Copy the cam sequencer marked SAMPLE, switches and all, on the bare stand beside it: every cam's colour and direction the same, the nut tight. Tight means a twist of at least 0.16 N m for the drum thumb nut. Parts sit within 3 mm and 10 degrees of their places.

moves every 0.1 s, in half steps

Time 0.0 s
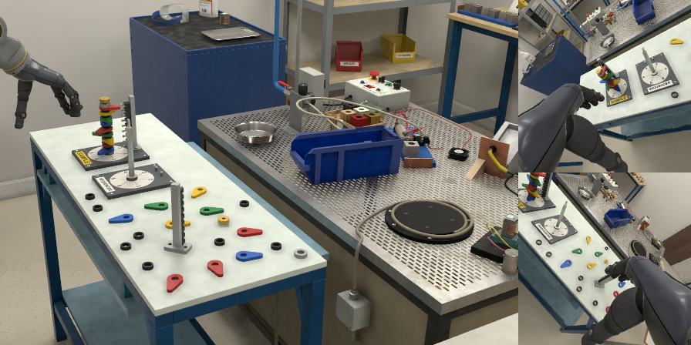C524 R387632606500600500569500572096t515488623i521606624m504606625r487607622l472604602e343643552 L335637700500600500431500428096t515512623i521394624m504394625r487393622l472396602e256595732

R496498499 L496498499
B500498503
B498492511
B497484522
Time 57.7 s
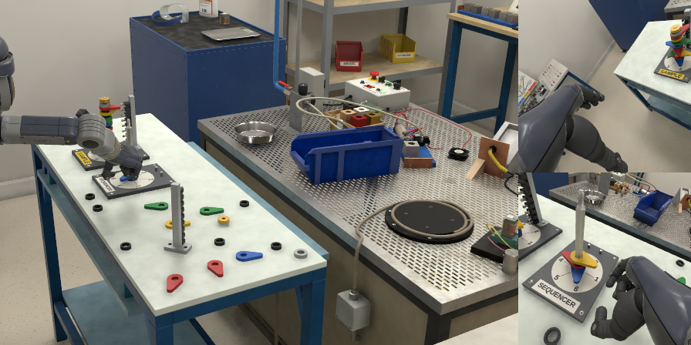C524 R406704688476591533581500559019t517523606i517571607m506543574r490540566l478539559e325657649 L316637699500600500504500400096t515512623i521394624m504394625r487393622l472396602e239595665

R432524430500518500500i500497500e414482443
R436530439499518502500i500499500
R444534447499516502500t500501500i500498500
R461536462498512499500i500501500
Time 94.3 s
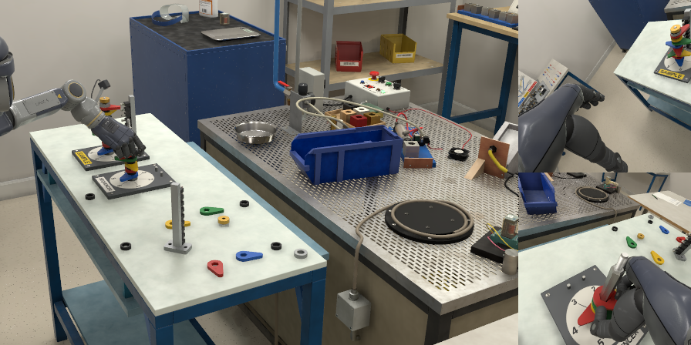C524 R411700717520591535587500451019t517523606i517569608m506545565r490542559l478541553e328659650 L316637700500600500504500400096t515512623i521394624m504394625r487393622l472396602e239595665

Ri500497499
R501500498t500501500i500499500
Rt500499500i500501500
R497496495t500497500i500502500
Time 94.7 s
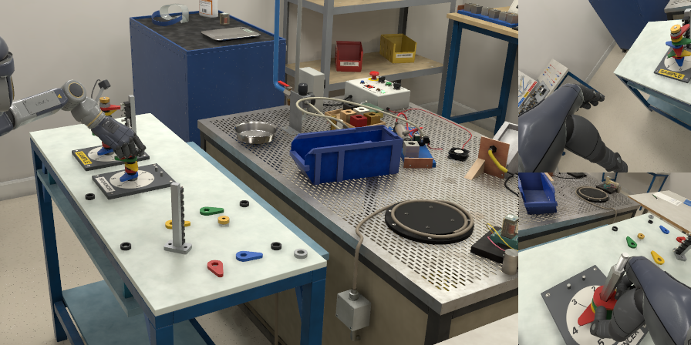C524 R411700717520591535587500451021t517522607i517571608m506545565r490542559l478541553e328659650 L316637700500600500504500400096t515512623i521394624m504394625r487393622l472396602e239595665

R492492485t500496501i500503500
R485486473t498495500i500504500
R473482455t499497500i499505500m500499504r500500502l500500502
R458480441500504500500t500505499i500497499m500499509r500498508l500498507e456508457
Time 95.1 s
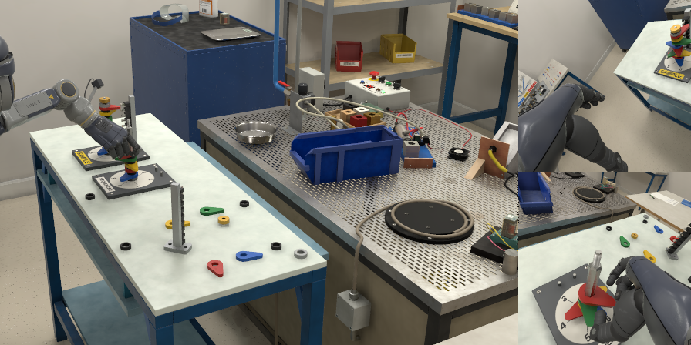C524 R407698710520591535587500451027t516518607i517575608m506544567r490542560l478541554e324661645 L316637700500600500504500400096t515512623i521394624m504394625r487393622l472396602e239595665

R442490432500514500500t500503499i500496499m500499508r500498507l501498506e454508450
R432508431500526500500t500503500i500497500e460510450
R430532444500534500500t500502500i500498500e472508459
R434552461499536502500t500501500i500498500
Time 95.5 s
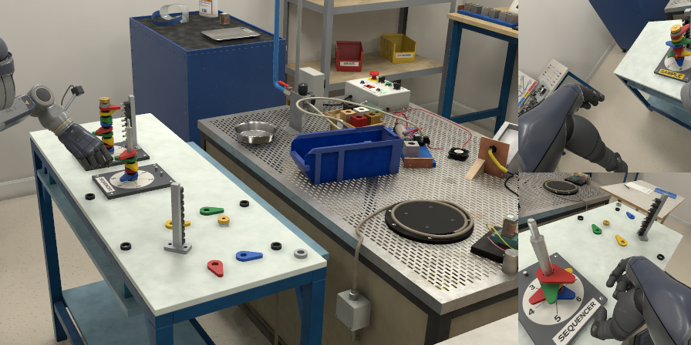C524 R392701697527591532576500435020t516522606i517571608m506543574r490540566l479539559e315663634 L316637699500600500504500400096t515512623i521394624m504394625r487393622l472396602e239595665

R447560475498534501500i500499500
R463558484498530499500t500501500i500498500
R477550492500522500500t501504499i501496499m500500498r500501498l500501499
R489538495499514502500t501501500i500501500m500500501r500501500l500500501
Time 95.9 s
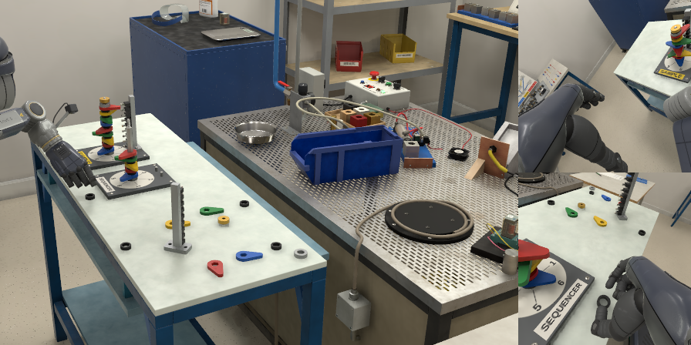C524 R386713694533591525561500421016t517525606i517568607m506543573r490540565l479539559e315664633 L316637700500600500504500400096t515512623i521394624m504394625r487393622l472396602e239595665

R495520496499508502500i500502500m500500501r500500501l500500501
hold
hold
R501498498
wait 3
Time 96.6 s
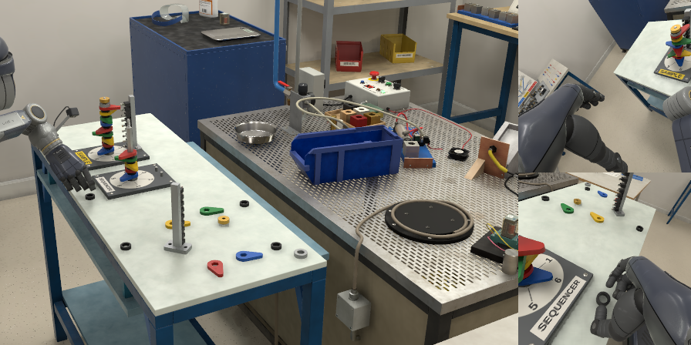C524 R385715694532591524560500420018t517524606i517570607m506543575r490540566l479539560e316664634 L316637700500600500504500400096t515512623i521394624m504394625r487393622l472396602e239595665

R502500499
hold
hold
hold
R504514493
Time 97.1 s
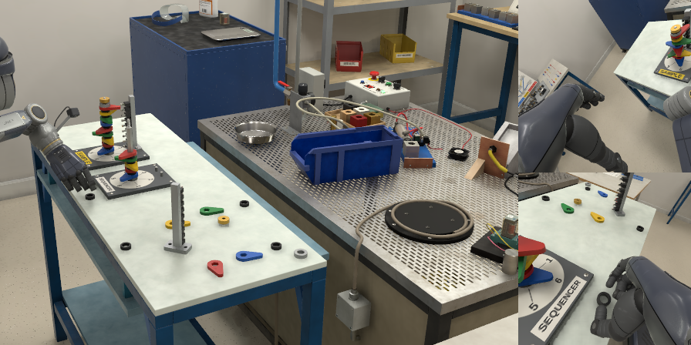C524 R385715694532591524560500420018t517524606i517570607m506543575r490540566l479539560e316664634 L316637700500600500504500400096t515512623i521394624m504394625r487393622l472396602e239595665

R508530486
R506534487e505508495
R502526492
R501516496
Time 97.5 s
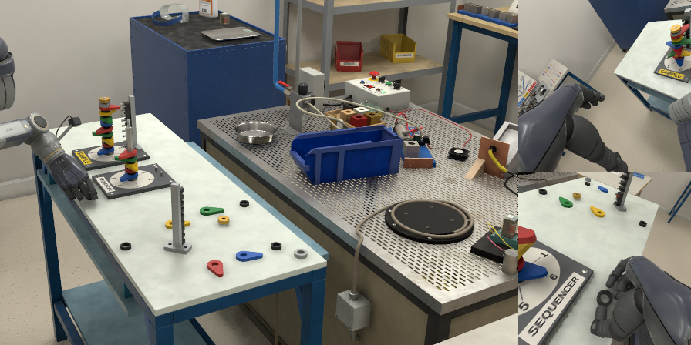C524 R387721692532591524560500420018t517524606i517570607m506543575r490540566l479539560e317666633 L316637700500600500504500400096t515512623i521394624m504394625r487393622l472396602e239595665

R501510496t500504500i500496500
Rt500505500i500495500
R501502498
Ri500495500
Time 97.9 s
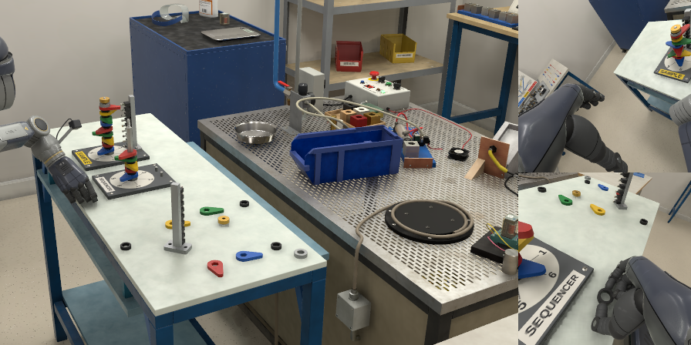C524 R387723692533591524560500420013t517528606i517567608m506543575r490540566l479539560e318666633 L316637700500600500504500400096t515512623i521394624m504394625r487393622l472396602e239595665

Rt499497500i500499500
Rt500499500i501498499m500500498r500500498l500500499
Rt500501499i501498498m500500497r500500497l501500497
R501498498t500504499i500497499m500500497
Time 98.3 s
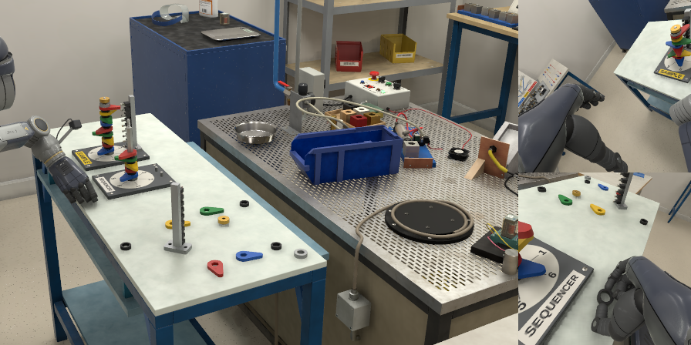C524 R387723692532591524560500420013t517527606i518565607m506544573r490540565l478539559e318666633 L316637700500600500504500400096t515512623i521394624m504394625r487393622l472396602e239595665

R501488498m500500497r500500497l501501497
R500474500t500502500m500500497r500500497l501500497
R505454504500496500500t500501500m500500497
R511434507500492500500m500500497r500501498l500501498
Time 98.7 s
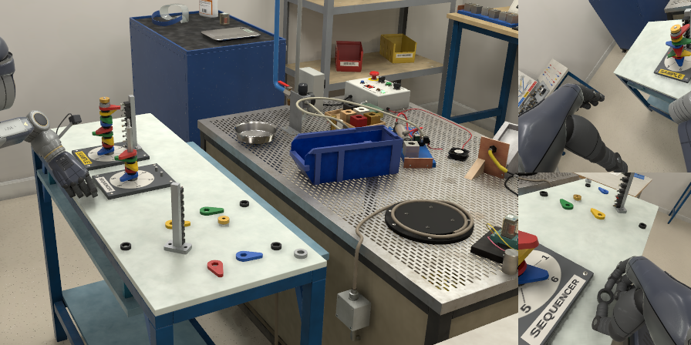C524 R387718693532592524561500420011t517528606i517565607m506544569r490540561l479539555e317665633 L316637700500600500504500400096t515512623i521394624m504394625r487393622l472396602e239595665

R518418517500486500500e488478515
R527408524501482498500l500501500e489472524
R533406530501480498500
R537410533500480500500
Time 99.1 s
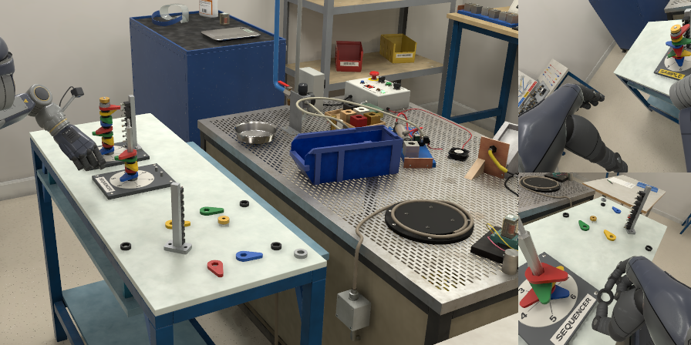C524 R392699698529591528570500429011t517528606i518565607m506544567r490541560l479540554e315660637 L316637700500600500504500400096t515512623i521394624m504394625r487393622l472396602e239595665

R541414538500480500500
R545416541500480500500e515462550
R548420544502478499500e519458553
R549426547502474499500e524460550
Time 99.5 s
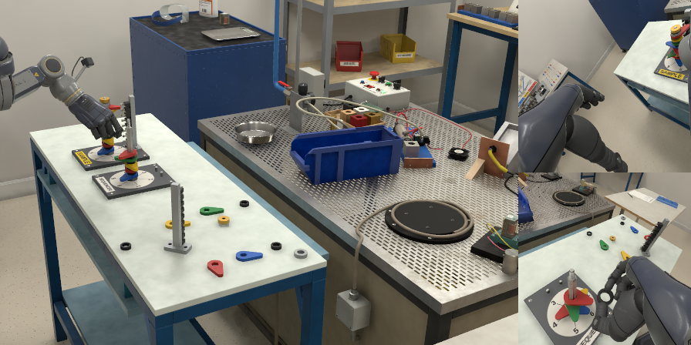C524 R402680708524592532580500441011t517528606i518565607m506544567r490541560l479540555e318652648 L316637700500600500504500400096t515512623i521394624m504394625r487393622l472396602e239595665

R548442544501472498500
R541460538500474500500
R528484526502478501500t501503499i501496499r500501499l500500499
R515502514502484499500t501502499
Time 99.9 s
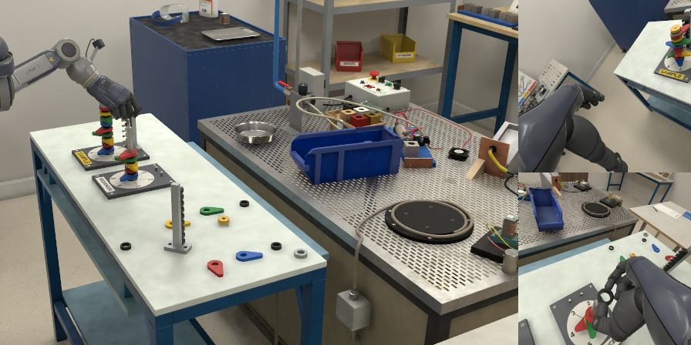C524 R411672717517592536590500457011t517528606i518565607m506544567r490541560l479540554e323647655 L316637700500600500504500400096t515512623i521394624m504394625r487393622l472396602e239595665

R505506504i500497499
hold
Ri500497499l501500501
Rm500500501r500500501
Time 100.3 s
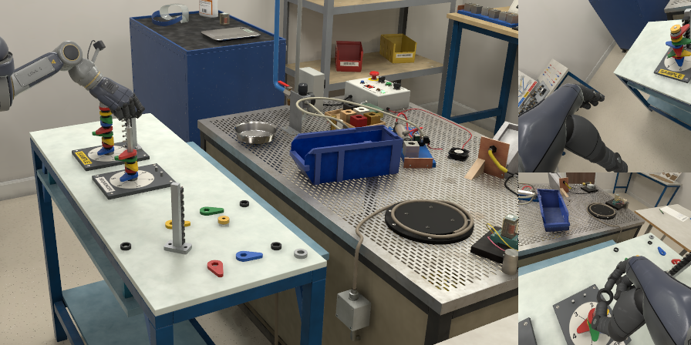C524 R411673717516591537592500460011t518529606i517565608m506544567r490542559l479540554e323648655 L316637700500600500504500400096t515512623i521394624m504394625r487393622l472396602e239595665

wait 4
R499500498
hold
hold
R499498498
R499502498t499501500
R499512498
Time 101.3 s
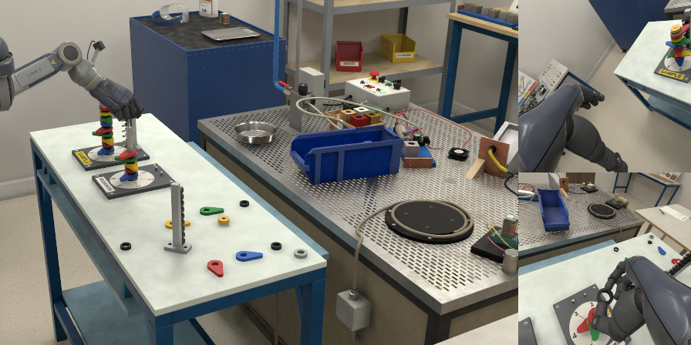C524 R411673717516591537592500460011t518529606i517565608m506544568r490542560l479540555e323648655 L316637700500600500504500400096t515512623i521394624m504394625r487393622l472396602e239595665

R499522498
R499524498
R499522498
R499518498
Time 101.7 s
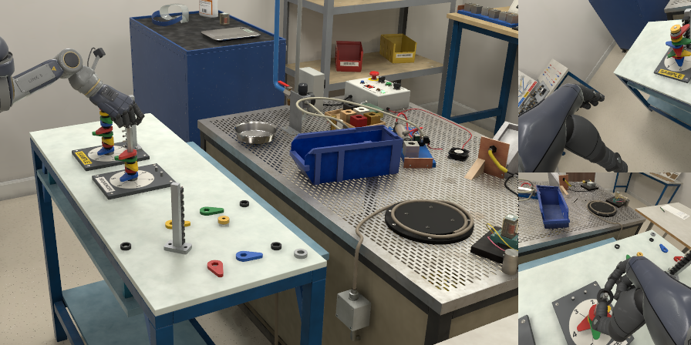C524 R411678717516591537592500460011t517528607i517565608m506544568r490542560l479540555e324651653 L316637700500600500504500400096t515512623i521394624m504394625r487393622l472396602e239595665

R499518498
R499520498e501502498
R501528498
R499536498
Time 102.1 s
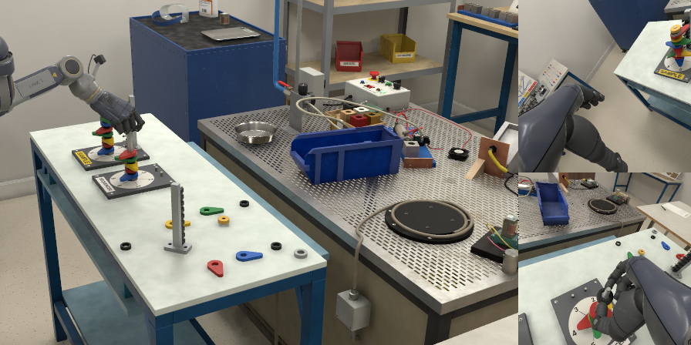C524 R411683717516591537592500460011t517528607i517565608m506544568r490542560l479540555e324652652 L316637700500600500504500400096t515512623i521394624m504394625r487393622l472396602e239595665

R499544498
R499548498
R499548498
R499540498
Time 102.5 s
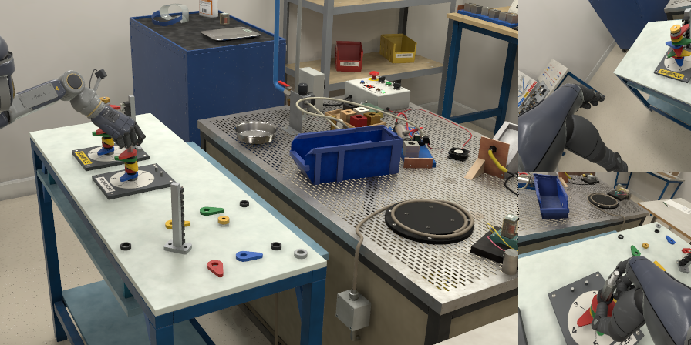C524 R411694717516591537592500460011t517528607i517565608m506544568r490542560l479540555e325657650 L316637700500600500504500400096t515512623i521394624m504394625r487393622l472396602e239595665

R499528498
R499516498
R501506498
hold
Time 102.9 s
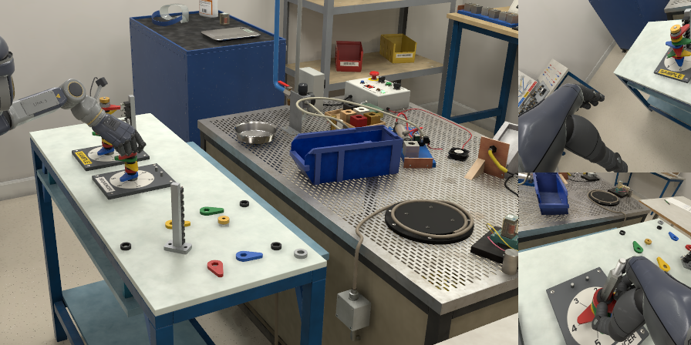C524 R411698717516591537592500460011t517528607i517565608m506544568r490542560l479540555e326659648 L316637700500600500504500400096t515512623i521394624m504394625r487393622l472396602e239595665

hold
R499498498
hold
Ri500498499
R499500498t499500500i500499500
Rt500498500i500502500
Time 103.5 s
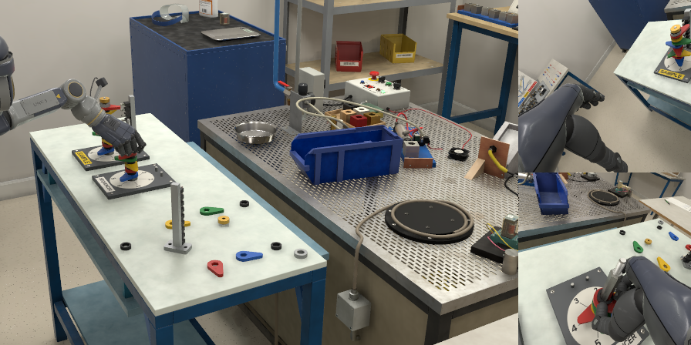C524 R411698717516591537592500460011t517528607i517565608m506544568r490542560l479540555e326659648 L316637700500600500504500400096t515512623i521394624m504394625r487393622l472396602e239595665

R499498498t500497500i500503500
R496494491t500499500i500501500e493494502
R494488478t500498500i500502500
R497478458t499491501i499509500m500500503r500500502l500500502
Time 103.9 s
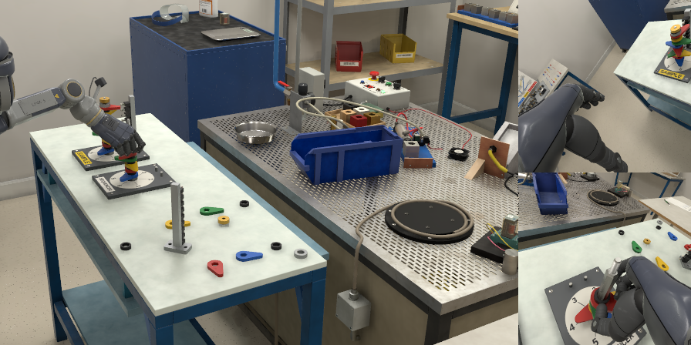C524 R410697715516591537592500460014t517526607i517567608m506544568r490542560l479540555e324659648 L316637700500600500504500400096t515512623i521394624m504394625r487393622l472396602e239595665

R504470439t498491500m500500504r500498503
R517466424500504500500m500500505r500498503
R532464413500514500500t500498499r500499503l500500502e489498493
R545464411499522502500m500500502
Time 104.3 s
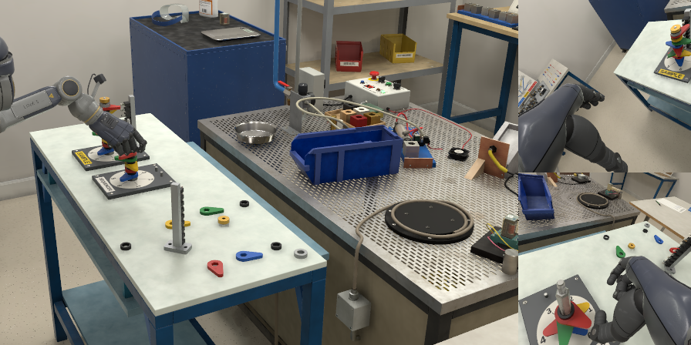C524 R414690700518591537590500456028t516517607i516576608m506543573r490540564l479540557e321660643 L316637699500600500504500400096t515512623i521394624m504394625r487393622l472396602e239595665

R552466415499528502500r500500502
R560470417498532499500l500499501
R564472418498532499500r500500501
R566474419500530500500e534486536
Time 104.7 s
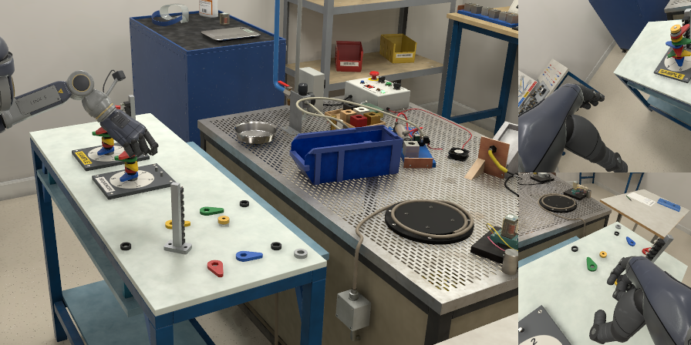C524 R427684682525592531578500437028t516517606i516576608m506543574r490540566l478539559e325659648 L316637700500600500504500400096t515512623i521394624m504394625r487393622l472396602e239595665

R567476421501528498500l500500501e539484538
R569480422501528498500
R571482422500526500500
R573484423500526500500
